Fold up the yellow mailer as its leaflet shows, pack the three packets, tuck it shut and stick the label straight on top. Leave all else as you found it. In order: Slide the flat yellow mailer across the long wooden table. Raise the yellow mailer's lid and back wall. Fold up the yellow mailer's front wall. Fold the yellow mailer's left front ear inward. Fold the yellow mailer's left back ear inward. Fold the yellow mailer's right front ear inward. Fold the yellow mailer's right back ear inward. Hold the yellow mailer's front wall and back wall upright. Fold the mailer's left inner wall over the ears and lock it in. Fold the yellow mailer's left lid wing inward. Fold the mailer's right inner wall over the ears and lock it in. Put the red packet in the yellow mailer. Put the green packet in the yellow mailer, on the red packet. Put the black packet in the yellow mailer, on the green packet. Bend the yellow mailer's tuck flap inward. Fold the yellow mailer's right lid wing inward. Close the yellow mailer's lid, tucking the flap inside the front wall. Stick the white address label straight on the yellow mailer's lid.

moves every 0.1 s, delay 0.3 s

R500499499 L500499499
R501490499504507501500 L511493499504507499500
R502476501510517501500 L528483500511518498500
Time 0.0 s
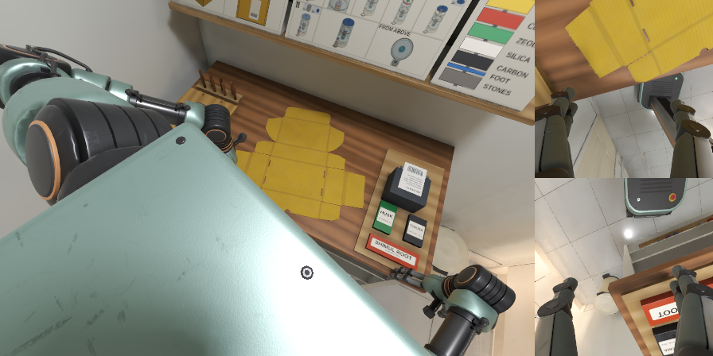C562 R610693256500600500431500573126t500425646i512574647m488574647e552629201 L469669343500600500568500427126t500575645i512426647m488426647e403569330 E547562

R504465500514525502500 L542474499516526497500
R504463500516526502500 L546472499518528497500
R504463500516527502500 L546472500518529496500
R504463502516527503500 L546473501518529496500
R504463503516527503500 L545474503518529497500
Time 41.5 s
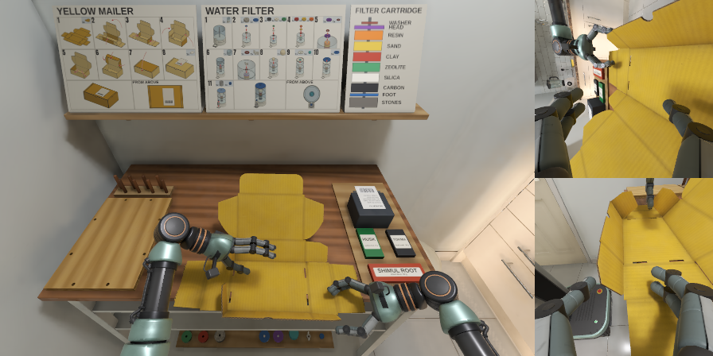C541 R545666310413550503503499600077t500452646i512545647m488546647e597626229 L492647333584555497445584502110t500564645i512437646m488437646e443633257 E500541

L501515499
Lt500508499
Lt500513499
Lt500517498
L502506498t500519497
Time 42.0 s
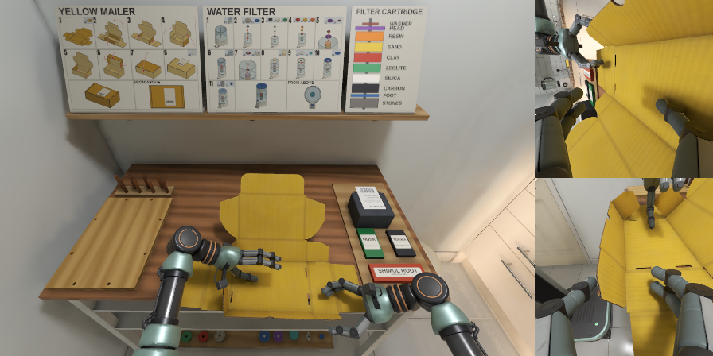C541 R541667310414550503503500600075t500453646i512545647m488546647e594628230 L496662333583555498445583503099t500553646i512437646m488437646e447633256 E500541

R500499500 Lt500521496
Lt500523496
R499500501 Lt500525495
Lt500527494
Lt500528493
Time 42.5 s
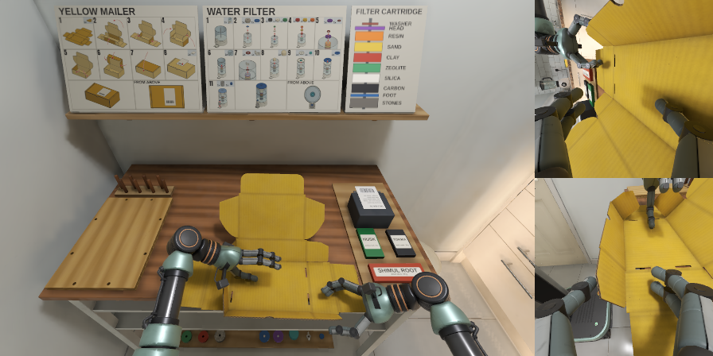C541 R541667310414550503503500600075t500453646i512546647m488546647e593628230 L496662333583556498444583502099t500553647i512437646m488437646e447633256 E500541

Lt500530492
Lt500531492
R501499501 Lt500531491
R503499501 Lt500531490
R505499505 Lt500531490
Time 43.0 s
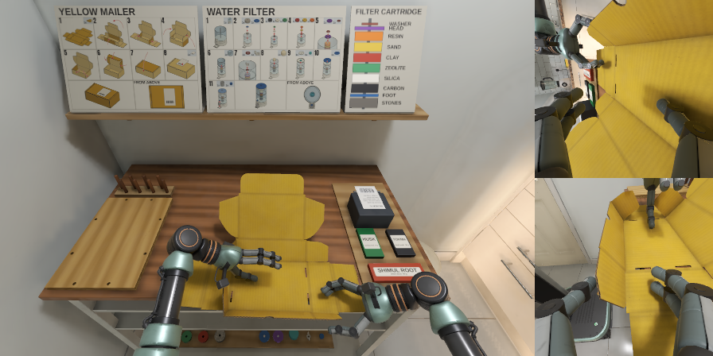C541 R541667310414550503503500600075t500453646i512546647m488546647e593629230 L497661333583556498444583503102t500556647i512437646m488437646e447633256 E500541

R502499519500500499500 Lt500532489
R498498534500500497500 Lt500533489
R494497542500500496500 Lt500534488
R491497541 Lt500534488
R479497531500500498500 Lt500534487
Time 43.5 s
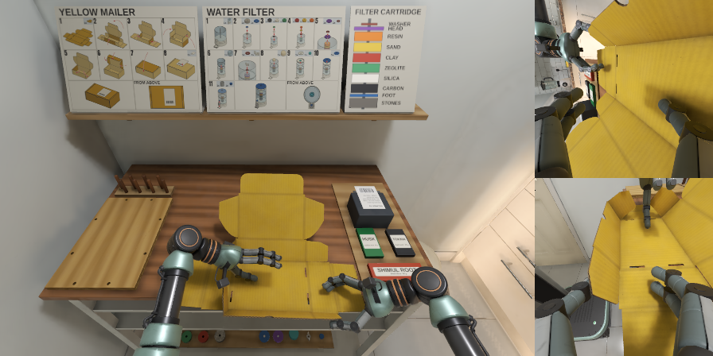C541 R542667315414551503503500600075t500453646i512546647m488546647e593629233 L497661334583556498444583503104t500558646i512437646m488437646e447633256 E500541

R467499518 Lt500535487
R459499509t500502500 Lt500536486
R466499506500501499500 Lt500536486
R497500504 Lt500537485
R531501503
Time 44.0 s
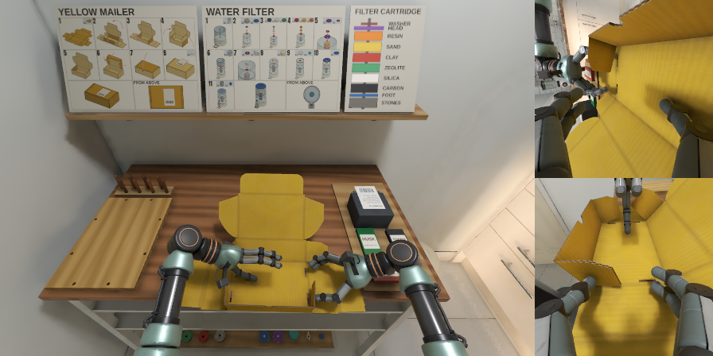C541 R532666329416554502502500600077t500452646i512546647m488546647e581632249 L497660334583556498444583502105t500559646i512437646m488437646e447633256 E500541

R551501503 Lt500538485
R554500504 Lt500538485
R552500504
R545500507
R527502522500500501500 Lt500537484
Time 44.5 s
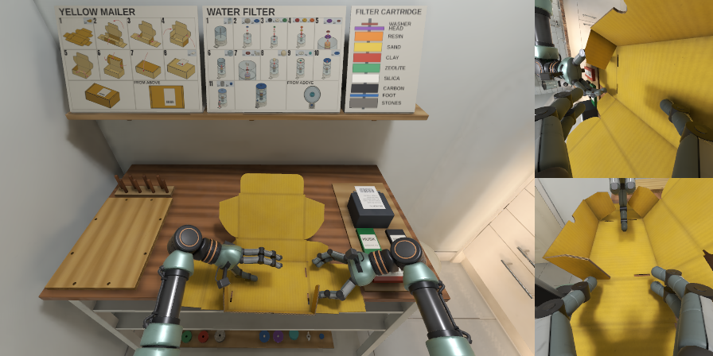C541 R541666331416554503503500600075t500453646i512546647m488546647e583631251 L497660334583555498445583503106t500560646i512437646m488437646e447633256 E500541

R510504538500500503500
R499506547500500504500 Lt500536485
R495505543 Lt500534486
R484502527500500501500 Lt500534486
R473501511 Lt500533487
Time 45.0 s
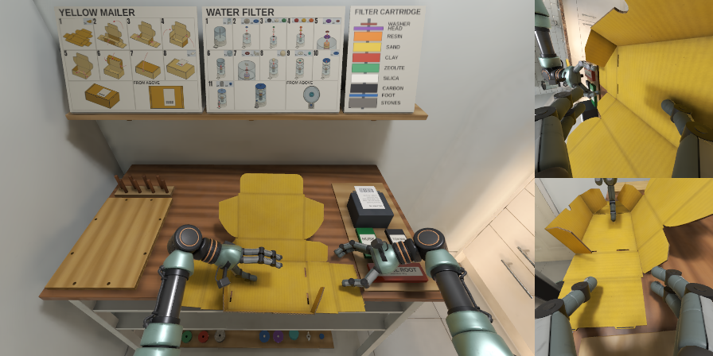C541 R556667339415552503503499600075t500453646i512546647m488546647e591625261 L497660334583555498445583503108t500562645i512437646m488437646e447633257 E500541

R468501502 Lt500532487
R469500498 Lt500531488
R480498484500500498500
R491497469499500497500 Lt500530489
R496496460499500497500 Lt500529490
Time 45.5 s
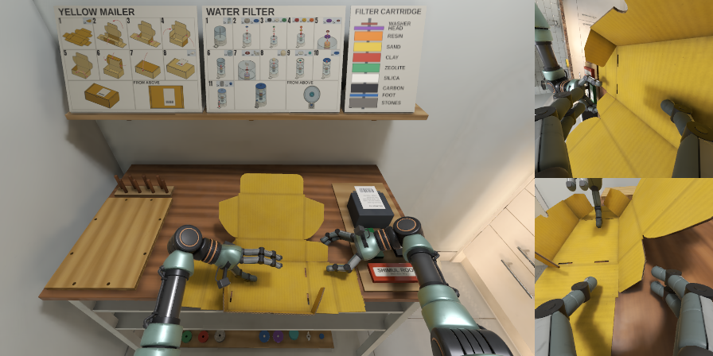C541 R546668351413550503503500600075t500453646i512546647m488546647e583622274 L497660334583555498445583502107t500561644i512437646m488437646e447633256 E500541

R496495460500500498500t500497500i500502500m500503500 Lt500528490
R492496467500500498500 Lt500527491
R488498476t500494500i500503500m500506500 Lt500526491
R484498488t500495500i500502500 Lt500526492
R483499496t500495500i500502500m500505500 Lt500526492
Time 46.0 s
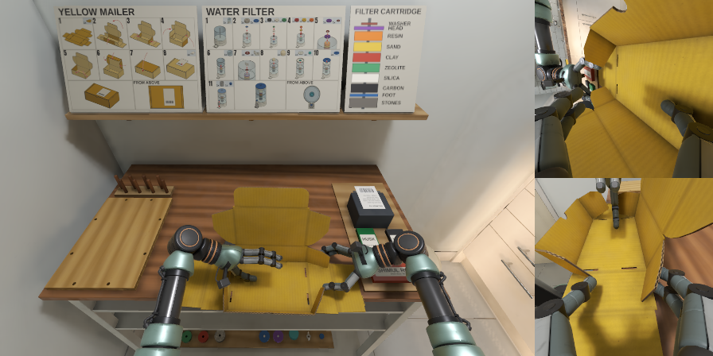C541 R542667337416553503503500600078t500453646i512550646m488546647e584629256 L497661333583555498445583502107t500561644i512437646m488437646e447633256 E500541

R482500501t500494500i500505500m500506500 Lt500525492
R481501502t500496500i500503501m500504500 Lt500525492
R481500502t500491500i500507501m500507500 Lt500525493
R481500501t500494500i500504501m500503500 Lt500525494
R481500501t500489499i500508500m500508500 Lt500524494
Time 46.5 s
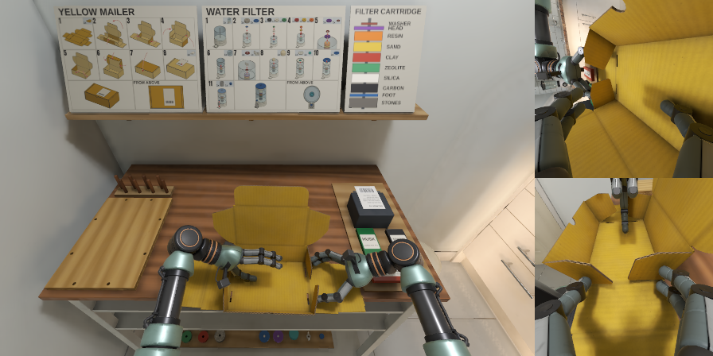C541 R535666330416554503504500600094t500444646i512557646m488555647e581632249 L497661333583555498445583502106t500560643i512437646m488437646e447633256 E500541

R481500502t500493499i500505500m500504500
R481500502t500488498i500510499m500509500
R482500501t500492498i500506499m500504500 Lt500527493
R482500501t500489497i500507499m500510499 Lt500528493
R483500501t500493498i500502500m500509499 Lt500529493
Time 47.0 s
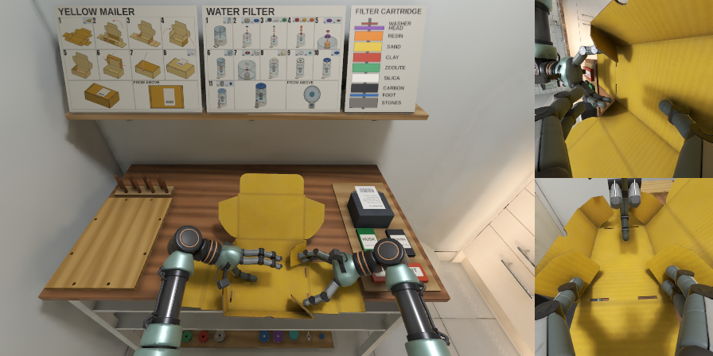C541 R526666331416554503503500600114t500433645i512566647m488563647e574633250 L497661333583555498445583502104t500558644i512437646m488437646e447633256 E500541

R489500501t500497500i500500501m500509499 Lt500529493
R499500501t500502502i500498501 Lt500530493
R519501500t500504502 Lt500531492
R536501500t500504502 Lt500532491
R545501499t500503502m500500499 Lt500533490
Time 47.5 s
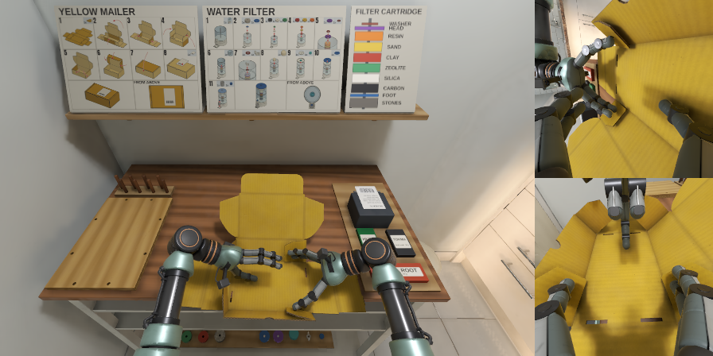C541 R519666331416554503503500600126t500423643i512573646m488574647e568634250 L497661333583555498445583503104t500558645i512437646m488437646e447633256 E500541

R541502500500500501500t500499500i500504499m500504498 Lt500533489
R521506501500500505500t500497499m500502499 Lt500533489
R502511503500500508500t500494497i500505497m500503498 Lt500534488
R491514504500500510500t500493497i500505497m500503498
R490513504500500510500t500496498i500503498m500502499 Lt500534487
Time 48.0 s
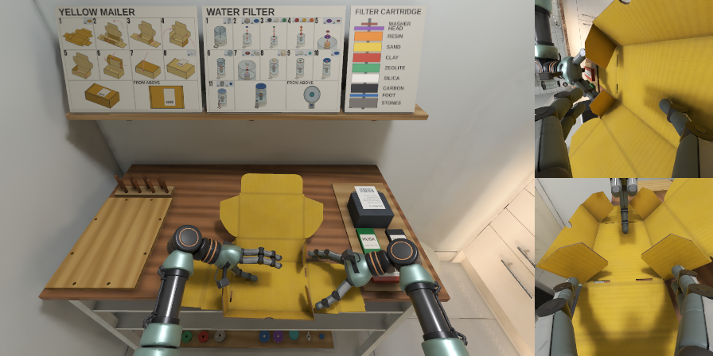C541 R537666331415553503503500600126t500426646i512574646m488577645e581632250 L497660334583555498445583503105t500559646i512437646m488437646e447633256 E500541

Rt500490494i500510494m500509494
R497503501500500502500t500483488i500517489m500517489 Lt500535486
Rt500479484i500522486m500522486
Rm500516489 Lt500536485
hold
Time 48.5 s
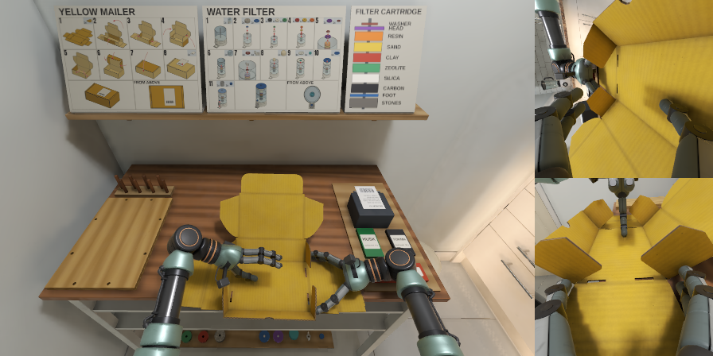C541 R534671331409541503503500600126t500416640i512583641m488583641e580631253 L497660334583555498445583502106t500559646i512437646m488437646e447633256 E500541

R499500501500500500500
Lt500536486
Rt500500499
Lt500535486
Lt500534486
Lt500534487
Lt500533487
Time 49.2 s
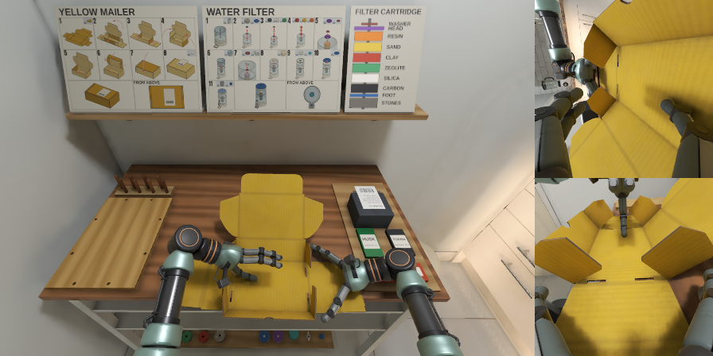C541 R534671331409541503503500600126t500398626i512602629m488601629e580631253 L497660334583555498445583503107t500561645i512437646m488437646e447633256 E500541

Lt500532488
Lt500531488
R499501502 Lt500530489
Lt500529489
R498501502 Lt500528490
hold
Lt500527491
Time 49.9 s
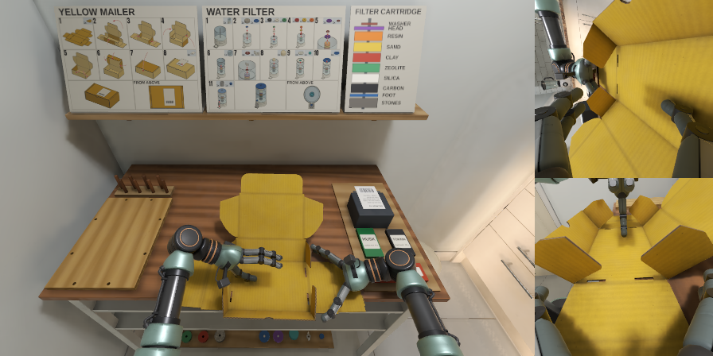C541 R534671332409541503503500600126t500398626i512602629m488601629e580631253 L497660334583555498445583503107t500561644i512437646m488437646e447633256 E500541

Lt500527491
R498501503501498501500 Lt500526491
R496503507503494502500 Lt500526492
R492504509503492502500
R488504507502493501500 Lt500525493
R486503502 Lt500525493
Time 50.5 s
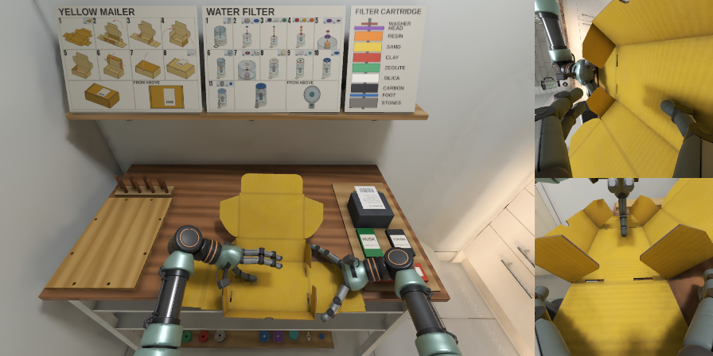C541 R533672332408540501501499600126t500398626i512602629m488601629e579631254 L497661334583555498445583503106t500560643i512437646m488437646e447633256 E500541

R487501496501501500500
R488499493501505500500
R489498493500508501500t500501501m500499501 Lt500526493
R492496495499507502500t500502502i500496503m500498502
R497494496498504505500t500504504i500495505m500497503 Lt500527493
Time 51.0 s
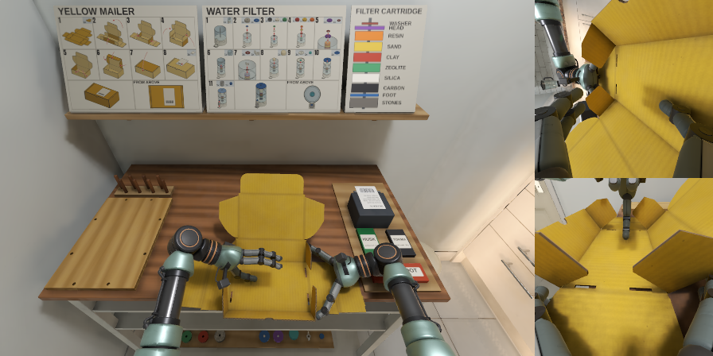C541 R528673333408538497495496600126t500398626i512604628m488601629e575631259 L497661333583555498445583502104t500558644i512437646m488437646e447633255 E500541

R501491497497501507500i500495504m500497502
R503491497497500508500i500497502 Lt500528493
R503492498498500506500t500503502i500497501m500497501 Lt500529493
Rt500505503i500497501m500496502
Rt500506504i500496503m500496503 Lt500530492
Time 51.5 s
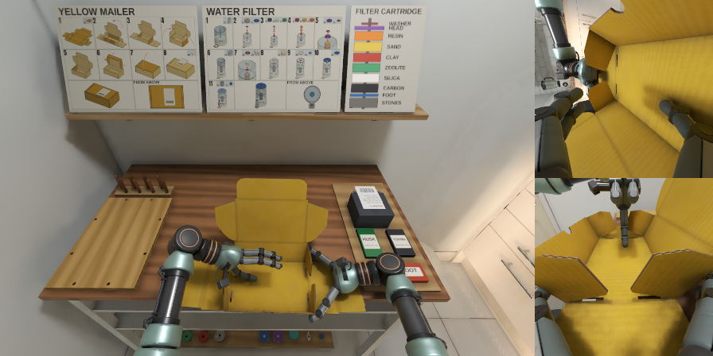C541 R527670331405531504503499600126t500401628i512601630m488598632e575633252 L497661333583555498445583502104t500558644i512437646m488437646e447633256 E500541

Rt500506504i500496503m500496503 Lt500531491
Rt500505504i500496503m500496503 Lt500532491
Rt500505503i500495503m500496502
R498500501t500505503i500495503m500496502 Lt500533490
R496501501t500508506i500492505m500493503 Lt500533489
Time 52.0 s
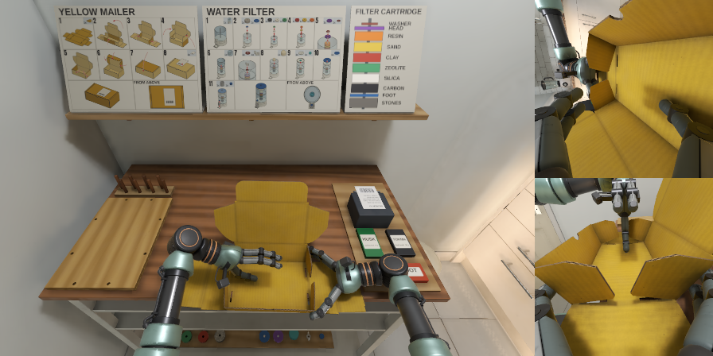C541 R527669330404527503503500600126t500405631i512598632m488593635e576632253 L497661334583555498445583503105t500559645i512437646m488437646e447633256 E500541

Rt500508506i500492505 Lt500533488
R496501501t500508505i500491505m500494503 Lt500532488i500502500m500501500
Rt500508505i500491505m500492504 L499499498t500513497
Rt500509505i500491504m500490505 L498479498t500499500i500508501m500508501
R498500501t500509505m500489505 L491462498t500486501i500515502m500515502
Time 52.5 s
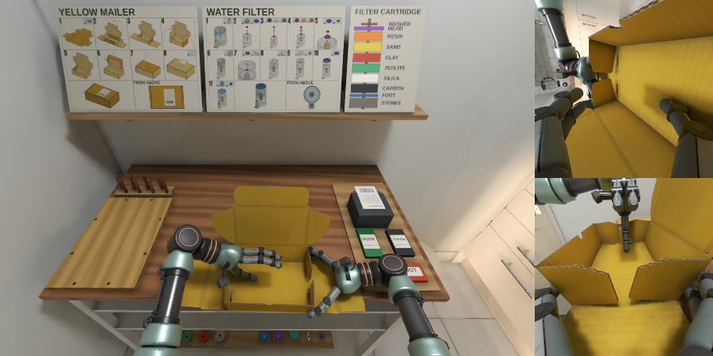C541 R527669331404527503503500600126t500411635i512592635m488586638e576632253 L497660334583556498444583503105t500559647i512437646m488437646e447633256 E500541

Rt500510505i500494503m500489505 L480454497t500468501i500523501m500523501
Rt500510505m500488505 L467462493i500519500m500519500
Ri500490505 L457471492t500510498i500496499m500497499
Rt500509504i500490505m500487505 L451480491500500499500t500516498i500488499m500488499
Rt500510505i500490505m500485506 L448485490500498498500t500512498i500492499m500492499
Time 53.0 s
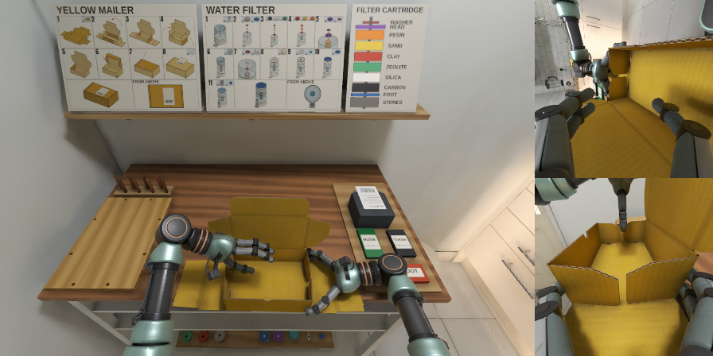C541 R527669330404527503503500600126t500416639i512583639m488580642e576632251 L492646332583555497445583502071t500543648i512456648m488455648e445633255 E500541

Rt500511505i500490504m500484506 L451497485501495496500i500496499m500496499
Rt500512506i500489505m500484506 L454512479501491493500t500497500i500500499
Rt500519508i500483507m500478508 L458523474502488491500i500501500m500501500
Rt500520509i500482508m500477508 L460526473502486491500t500498500i500501500m500501500
Rt500522510i500479508m500474509 L461528474502486491500t500496500i500503500m500503500
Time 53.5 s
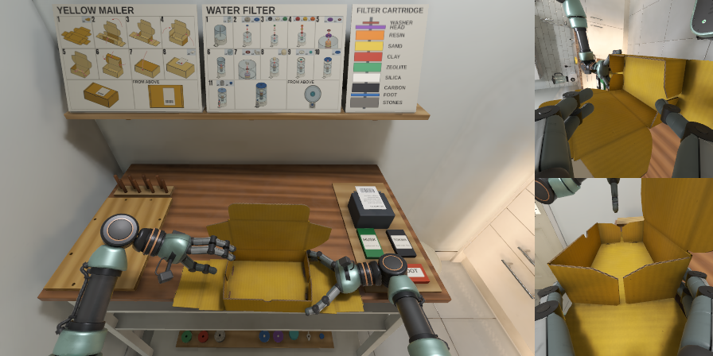C541 R527669330404527503504500600126t500416639i512578642m488578643e576632251 L468639326585552502448585500086t500553646i512449647m488449647e416631251 E500541

Rm500475508 L463531476502486491500t500486499i500511500m500510500
Rt500526511i500475508m500472508 L465534477502487491500t500497500i500505500m500505500
Rt500522509i500481506m500478506 L466537477502488492500t500502500i500501500m500501500
Rt500518509i500488505m500485505 L467538478502488493500t500497500i500506500m500506500
Rt500516508i500491504m500490504 L469539479502488493500t500501500i500502500m500503500
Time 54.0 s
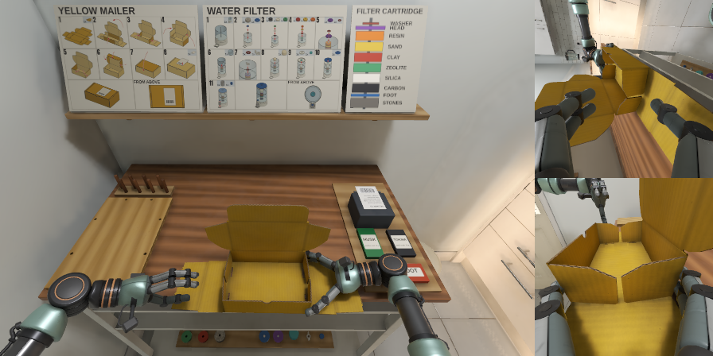C541 R527669330404527504504500600126t500413639i512576645m488576645e577632252 L450652316589540522461592493076t500546646i512453646m488452647e389617225 E500541

Rt500514507i500494503m500493503 L476543482501491494500t500497500i500503500m500504500
Rt500513506i500494502m500493502 L486547488501495497500t500495500i500504500m500503500
Rt500512506i500494502m500494502 L495550494501498499500t500486498i500510499m500509499
Rt500511506i500495502m500495502 L500552495500499500500t500497500i500503500m500503500
Rm500494503 L502539497t500488498i500509499m500511499
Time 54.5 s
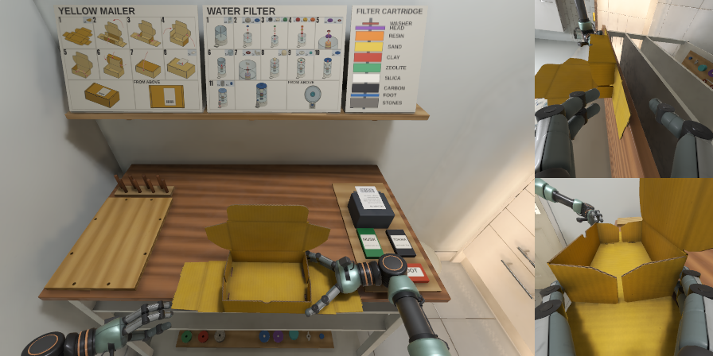C541 R527669330404527504504500600126t500413639i512577645m488577645e577632252 L433672306587527541475596489068t500544646i512459646m488459647e389615215 E500541

Rt500513506i500491503m500491503 L502520498t500504501i500497501m500498501
Rt500513506i500490504 Lm500497500
Rm500491503
Rt500514507i500489504m500490504
Rt500518508i500485506m500487505
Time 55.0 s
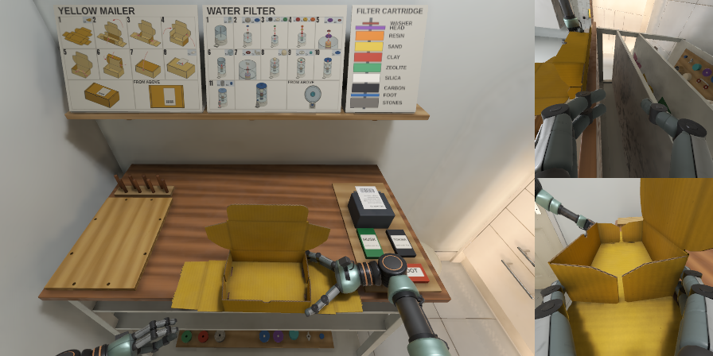C541 R527669330404527503503500600126t500414640i512578644m488578645e576632252 L432692304587525543477597489048t500532645i512467646m488467646e401625222 E500541

Rt500519508i500483506m500485505
Rt500517508 L500499498
Rm500487505 L500498497
Rt500516507i500485505
Rt500515507i500487505m500489504 L500499499
Ri500489504
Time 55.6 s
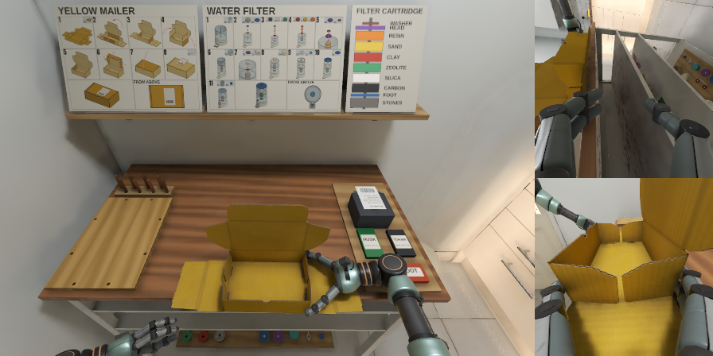C541 R527669330404527503503500600126t500414639i512577645m488577645e576632252 L432692304587526543476597488059t500539646i512463647m488462646e401625222 E500541

Rt500516507i500488504m500488504 L500499501
Rt500524510i500480506m500481506 L502499510
Rt500533511i500471507m500472507 L503499519500499500500
Ri500470507 L504499525
Rm500472507 L503499524500499500500
Rt500529511m500473507 L502499515
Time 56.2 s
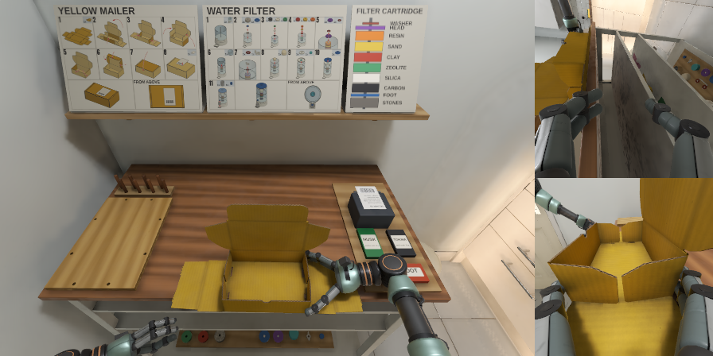C541 R527669330404527503503500600126t500414639i512577645m488577645e577632252 L432692304587526543476597488059t500539646i512463647m488462646e401625222 E500541

Rt500527510i500474507m500475506
Rt500524510i500476507m500478506
Rt500523510i500478507m500480506
Rt500521509i500481506m500484505
Rt500519508i500485505m500487504
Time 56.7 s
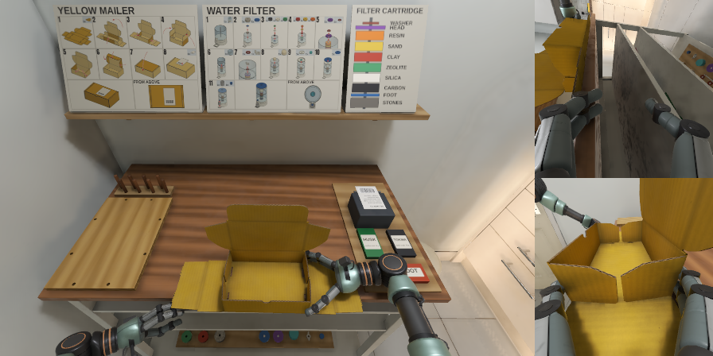C541 R527669330404527503503500600126t500413639i512575645m488575646e577632251 L433692314586526544477597488059t500539646i512463647m488462646e403627229 E500541

Rt500522509i500483505m500484505 L500497499
Rt500531512i500473507m500475507 L500490499
Rt500532511i500471507m500473507 L501482499
Ri500470507 L502477499
Rt500531511i500470507m500473507 L503476501
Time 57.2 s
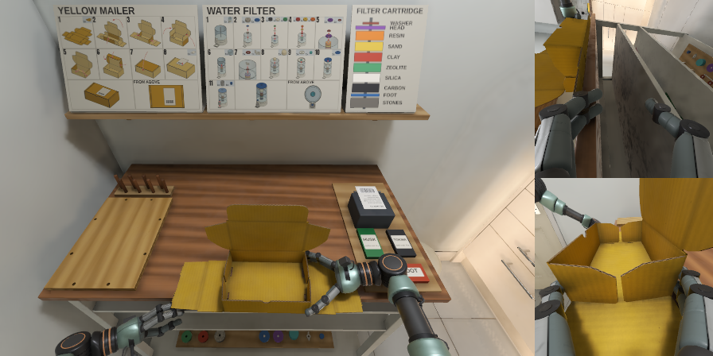C541 R527669330404527504504500600126t500413639i512576645m488575646e577632251 L433691314586526544477597488059t500539646i512463647m488462646e403627229 E500541

L506473504
L509470506
Rt500530511i500469507 L513466505
L515467502
Ri500467507 L519468501i500498500
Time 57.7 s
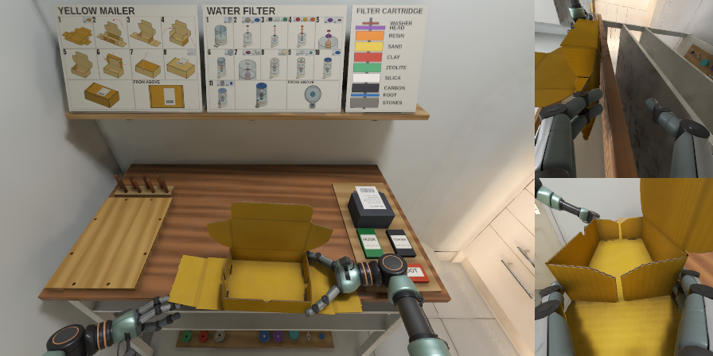C541 R527669330404527504504500600126t500413639i512575646m488575646e577632252 L435681314586526544477596488059t500539646i512463647m488463646e398624223 E500541

L521470501i500497499
Rt500528511 L524471503500502500500
L525475505499505502500
Rt500527511i500470507m500477505 L528477509499509504500i500497500
Rt500520509i500479506m500484504 L529481511498511506500
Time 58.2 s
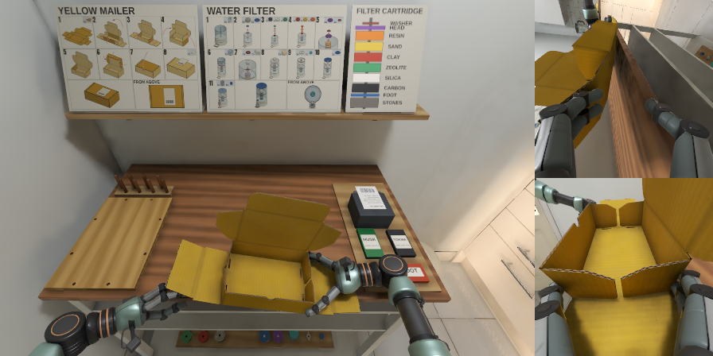C541 R527669330404527504505500600126t500412638i512574645m488574646e577632251 L443665316586526544477597488058t500539646i512464647m488462646e393619217 E500541

Rt500507504i500493503m500497501 L532486510497510508500
Rt500499499i500500501m500504499 L529492508496507509500
Rt500498498i500501500m500507498 L504502500499501503500
Rt500497498i500501500m500507497 L476511493502496495500i500498501
L459520489503493492500
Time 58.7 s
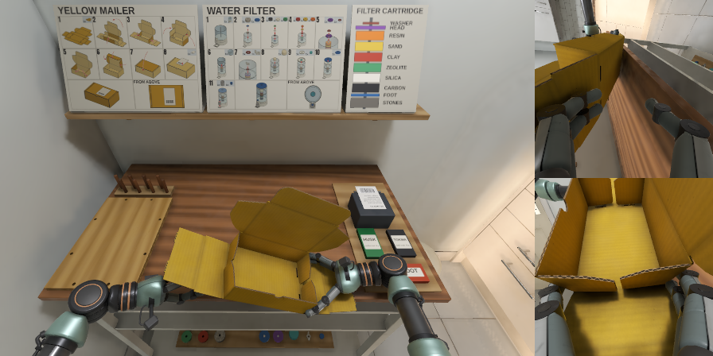C541 R527669330404527503504500600126t500412638i512574646m488568648e577632251 L457655320589534531468594489059t500539646i512462646m488462646e399624224 E500541

Rt500499499 L457525490503491493500
L461528491502490495500i500501500
Rt500501501 L467526492502491497500
Rt500501501 L479517495501494498500i500502500
Rt500502502 L492506497
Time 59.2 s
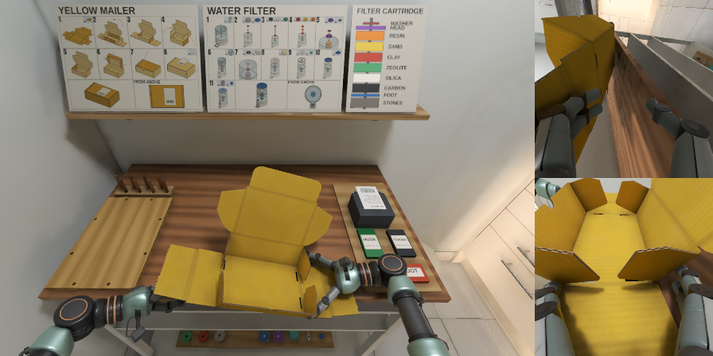C541 R527669330404528503503500600126t500408635i512577645m488576645e577632252 L447662318588529536473596489060t500539646i512460647m488462646e395621221 E500541

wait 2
Li500500499
hold
R501499498
R501498497
hold
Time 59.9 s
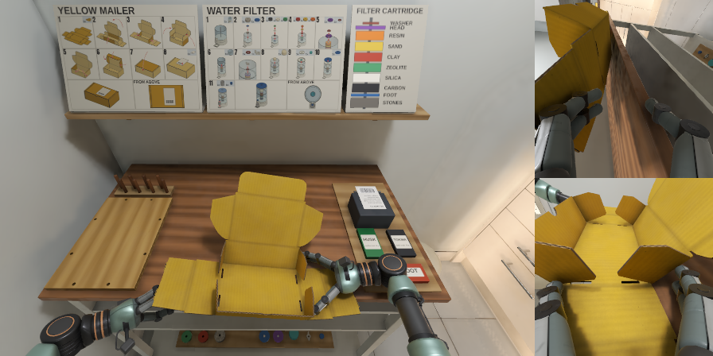C541 R527669330404528503503500600126t500410637i512577645m488576645e576632252 L438669317586526544477597488059t500539646i512462647m488462646e393620219 E500541

hold
hold
L499508498
L497518497
L496522496i500500501
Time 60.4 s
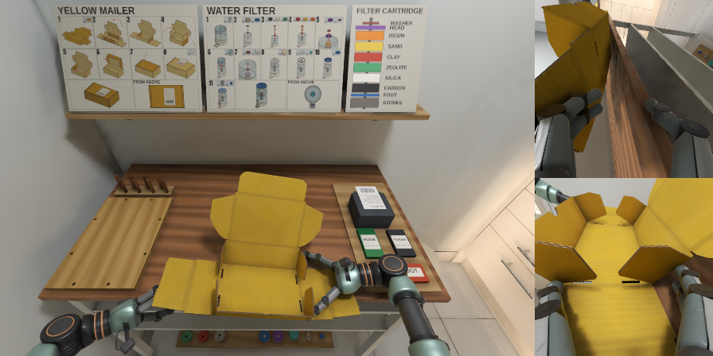C541 R527669330404528503503500600126t500410637i512577645m488576645e577632251 L438669317586526544477597488059t500539646i512462646m488462646e393619219 E500541

L496520496
L496518496
L496517497
L496515497
R503498498501499500500t500510506m500501500 L497514497
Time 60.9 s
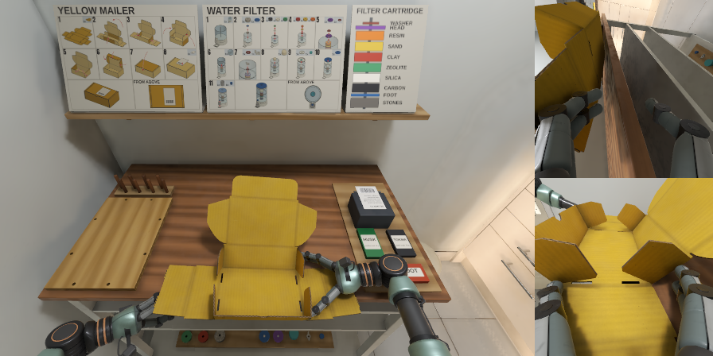C541 R527669330404528503503500600126t500410637i512577645m488576645e577632251 L436677315586525544478597488059t500539646i512462647m488462646e397622221 E500541

R515488496505498499500t500512507 L498516497
R525477494510496498500t500512506i500498501m500499501 L498519498
R521473494517492497500t500508503i500494502m500496501 L498522498
R508474497523488496500t500503501i500496501m500496501 L498523499m500509500
R498476499526487495500t500502501 L499518499m500518501
